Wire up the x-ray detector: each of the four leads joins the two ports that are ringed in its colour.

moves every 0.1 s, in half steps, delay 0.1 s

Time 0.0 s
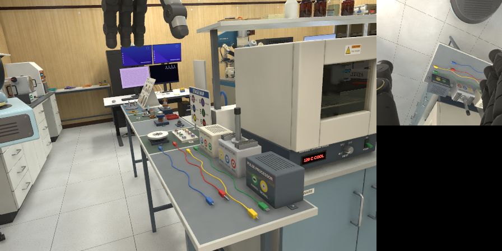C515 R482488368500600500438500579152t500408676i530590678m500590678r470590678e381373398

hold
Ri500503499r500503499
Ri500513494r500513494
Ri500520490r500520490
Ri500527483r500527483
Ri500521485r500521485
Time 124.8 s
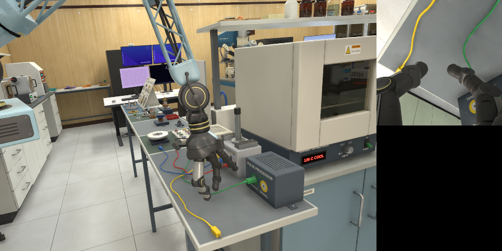C515 R510596418512599492554501584032t500468676i530625657m500523678r470625657e459421430

R506506418500526500500t500504500m500502501r500501499
R505506420498524501500t500503500i500501499e512508468
R504504427498522501500t500501500m500500499e511508474
R503502437499520498500t500506498i500496503m500488496r500495504e509508475
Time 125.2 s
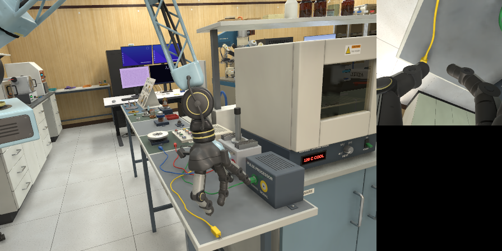C515 R511597400510599489569501573029t500471675i530624657m500523678r470625656e462422421

R503502455499514498500t500500501i500501500m500501500r500499500
R501502472500508500500t500500501m500502501
R501500488t500500501m500507502r500503498
Rr500501500
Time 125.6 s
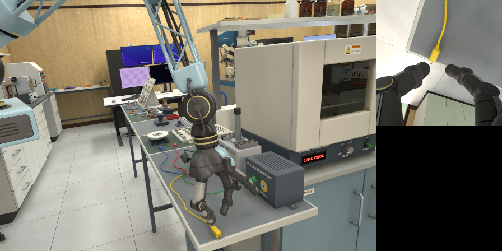C515 R511598392509599489575501566026t500472676i530624657m500521677r470623657e463423416

Rr500500501
Rt500501500
R500502500
R495506503r500501499
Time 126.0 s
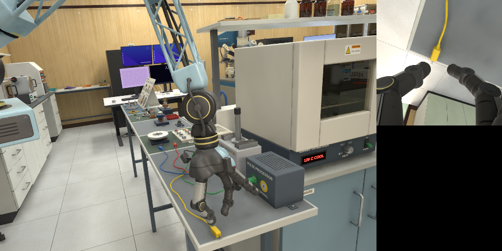C515 R511598392509599489575501566027t500473676i530624657m500524678r470623658e463423416

R489514506498498501500
R485524510
R485532510499496498500
R489534506
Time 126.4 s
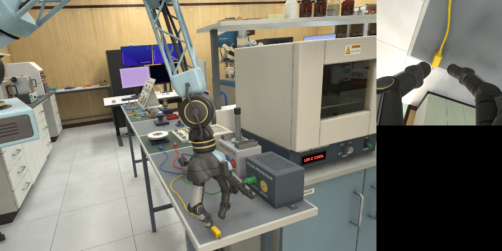C515 R509602393509599488574502567027t500474676i530624657m500524678r470623659e464425417

R495530503500498500500
R498522501
R501512502t500502500m500499500
R500506500t500505500m500496500
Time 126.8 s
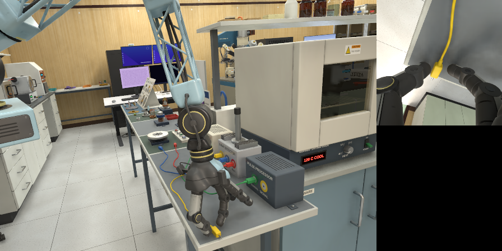C515 R508607394509599488573502568027t500474676i530624657m500524678r470623659e467430417

R500504500
R500504500t500505500m500496500
Rt500505500m500496500
Rt500505500m500496500
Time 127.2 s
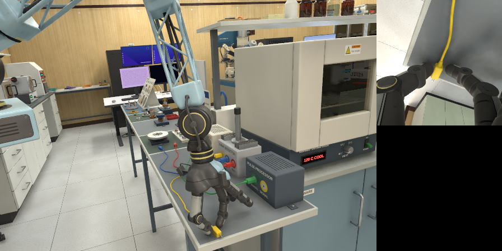C515 R508608394509599488573501568018t500478676i530624657m500520678r470623659e468430417

R500504500t500505500m500496500
Rt500502500m500499500
Rt500511495i500497503m500483493r500499500
Rt500522489i500493506m500466482r500496503
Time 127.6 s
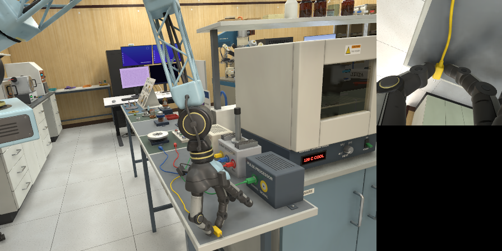C515 R508608394509599488573502568013t500481676i530624657m500518678r470623659e468430417

Rt500531483i500493506m500456472r500493505
Rt500529484i500492506r500494505
Rt500529485i500492506m500457473r500496503
R500500500i500492506r500498502
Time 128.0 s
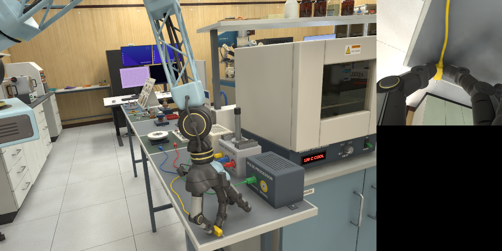C515 R508608394509599488573502568008t500484674i530616664m500515677r470611668e468431417

R500488500500496500500i500492505r500498501
R500474500500492500500t500526487i500492505m500459476r500498501
R500460500500482500500t500521491i500492505m500466482r500495503
R501454502500472500500t500516493i500492505m500473487r500492505
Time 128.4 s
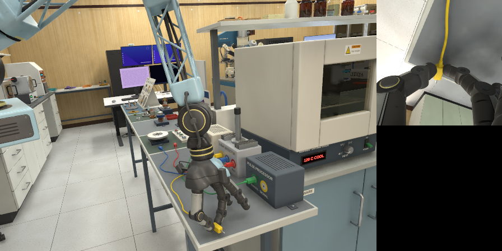C515 R508605394510599488570502571008t500484674i530606671m500515677r470608670e467429416

R503454505500466500500t500513495i500491504m500477490
R507456510502464499500t500517493i500495502m500473487r500497502
R516460517502464499500t500520491i500497501m500468483r500500499
R523468522500464500500t500523489i500497501m500464480r500502498
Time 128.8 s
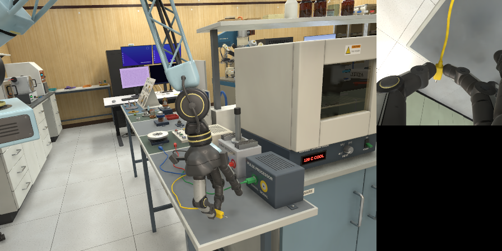C515 R509595395513599491551501586009t500483675i530597675m500515677r470601674e461420412

R530478530500464500500t500526487m500460477r500501499
R530488531500466500500t500529485m500457473r500496502
R531494533502466499500
R532498535502464499500
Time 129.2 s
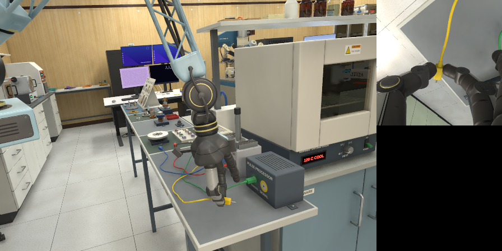C515 R515591401515599495527501596008t500484675i530594676m500515677r470600674e459417409

R532500535501464502500r500498501
R532500535501464502500
R534500534502464499500
R533500532502464499500
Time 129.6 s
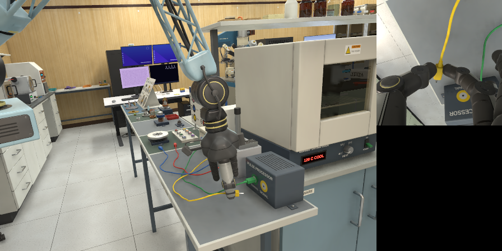C515 R522591409515599499500501600008t500484675i530594676m500515677r470597676e460419405

R534504534502464499500
R536508533502466499500
R536512528502466499500
R537514526502466499500
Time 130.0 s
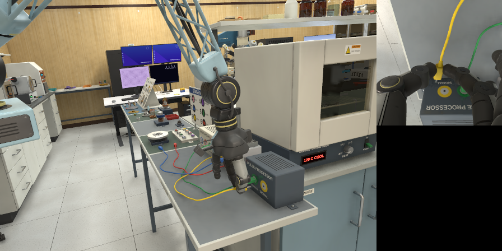C515 R530592416515599503474501597008t500484675i530594676m500515677r470597676e463423400

R531518520502468499500
R528520514502472499500
R524520510500484500500
R520516507502494499500
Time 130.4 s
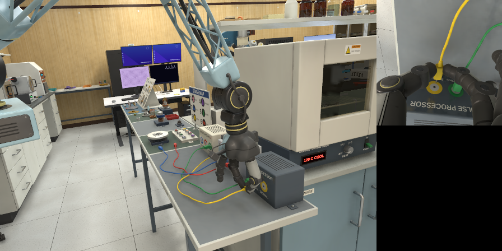C515 R536596420513599507454500589008t500484675i530594676m500515677r470597676e467430394

R510510506t500526486m500459475r500499500
Rt500521490i500497502m500466481r500497501
Rt500516493i500493503m500473487r500495502
Rt500512496i500496502m500479491r500495502
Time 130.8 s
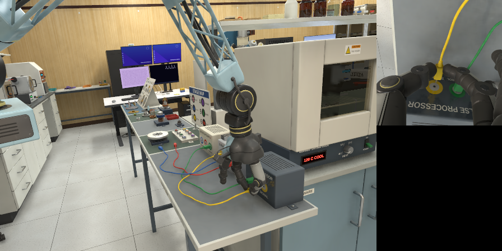C515 R538598420514599508453500588008t500484675i530593677m500515677r470595676e469433393

Ri500500499r500497501
Rt500512495i500503498r500500499
R502500499
R505500502498502501500
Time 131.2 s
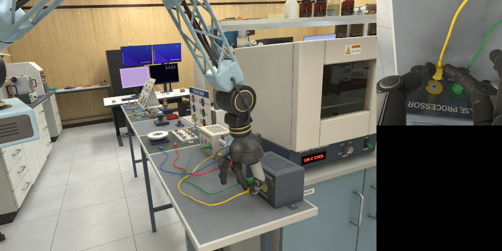C515 R538598421514599508453500588009t500483675i530591677m500515677r470592677e469433393

R508500502498504501500i500502500r500502500
R508498502499506498500
R507498501
R507498501
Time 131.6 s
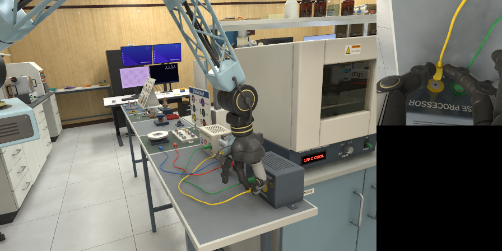C515 R540598421514599507456500590009t500483675i530594677m500515677r470594677e470433395

R506500503
R506500503
hold
R503500501
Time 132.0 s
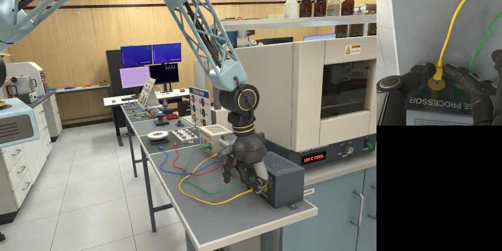C515 R541598421514599507456500590009t500483675i530594677m500515677r470594677e470434396

R503500501
R504500503
R504500503
R506500503t500515494i500501499m500477489r500501499
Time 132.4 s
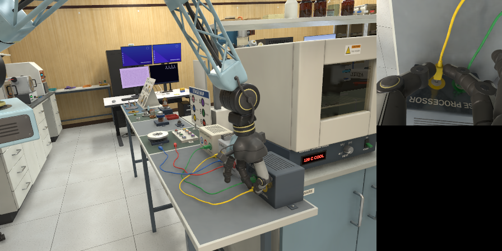C515 R541597422514599507456500590009t500483675i530594677m500515677r470594677e470434396

R506500503t500518492m500472486
R507500505t500521490m500468483
Rt500524488m500464479
Rt500526487m500460476
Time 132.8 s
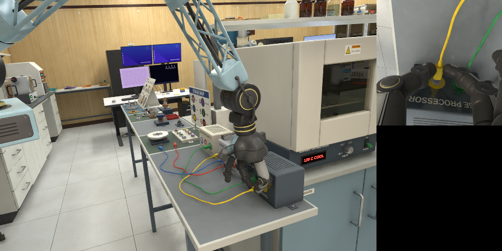C515 R542598422514599506456500590009t500483675i530595676m500515677r470595676e470434396

R506500503t500529484m500456472
Rt500528485
hold
R506500503t500530483m500454469
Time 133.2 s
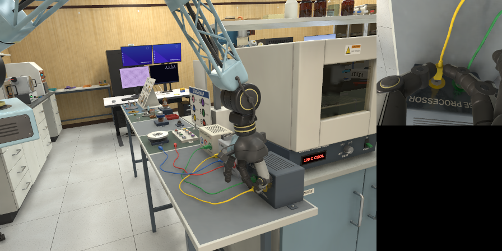C515 R542598422514599506456500590008t500484675i530595676m500515677r470595676e470434396

R504500503500496500500t500532482m500451466
R502500504500492500500
R502500504500490500500
R500500504500490500500
R504500507
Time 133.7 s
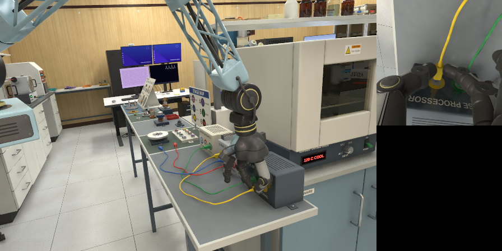C515 R542598422514599507453501588008t500484674i530595676m500515677r470595676e470435395

R509502509
R513500511502498499500
R516500512e504506507
R515500510e504506507
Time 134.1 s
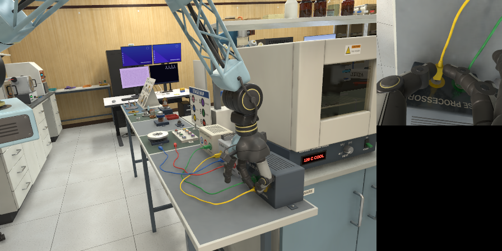C515 R543598422513599507450501587008t500484674i530595676m500515677r470595676e471436394

R518500513
R521500514
R524500514t500532481
R521502514
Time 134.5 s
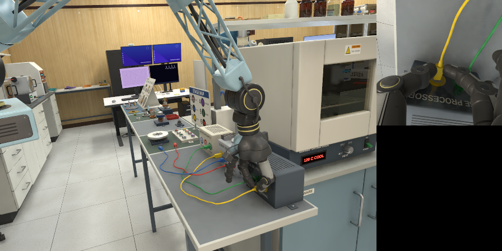C515 R544598422513599507450500587008t500484674i530595676m500515677r470595676e471436395

R501502502500500500500
hold
hold
hold
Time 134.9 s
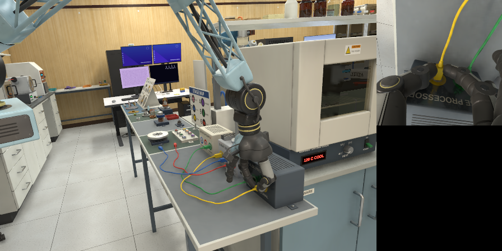C515 R544598422513599507451500587008t500485674i530595676m500516677r470595676e471436395

hold
hold
R499500503
R496500502
hold
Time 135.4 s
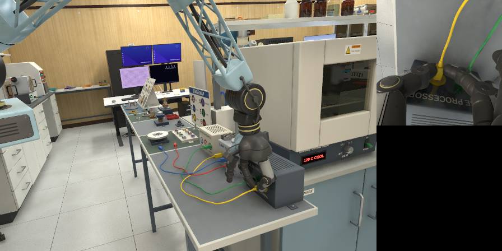C515 R544598422513599507451500587008t500485674i530595676m500516677r470595676e471436395

hold
R498502501t500517492m500472486
Rt500501500m500499500
Rt500499500m500500501
R500500500m500500499
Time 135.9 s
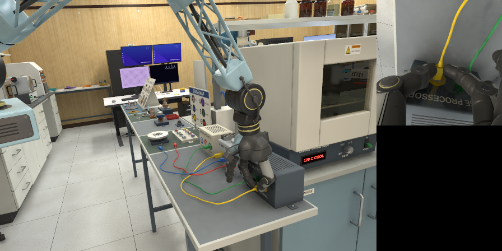C515 R544598422513599507451500587009t500484674i530595676m500516677r470595676e471436395

Rt500500499m500499499
R498496501t500499500m500500499
R493484499t500495500i500502499m500504500r500502499
R483468502500498500500t500492501i500515492m500506500r500515492
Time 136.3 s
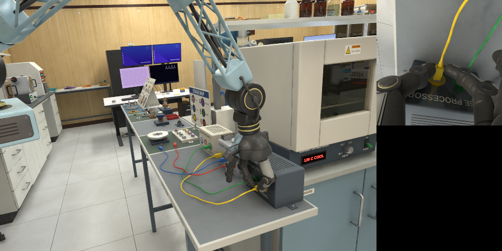C515 R544597422513599507450500587014t500482674i530595676m500519678r470595676e471436395

R467458527500488500500t500492501i500520489r500520489
R453460557500478500500t500495501i500520488r500519488
R452476583500474500500t500498501i500514490m500501500r500514490
R453492594500472500500i500510492r500510492
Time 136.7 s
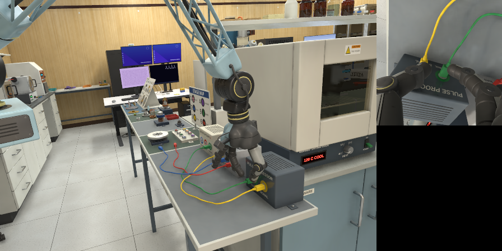C515 R536589430513599508442501581027t500474675i530616664m500524678r470615664e467428396

R454500600500472500500r500507494
R453500598500472500500i500504497
R453498598500472500500i500502498r500502498
R455500597500470500500
